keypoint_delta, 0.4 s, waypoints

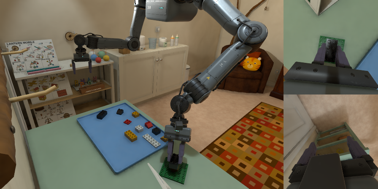R -397 415 1158, -2 100 -7, 90 5 44, 94. L 139 519 492, -11 85 -52, -92 12 38, 31. Base. Camera 1357, 1 45 89, 100 -2 0

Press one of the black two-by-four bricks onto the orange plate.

R500500500 L507500483501509526475521536 B500500500
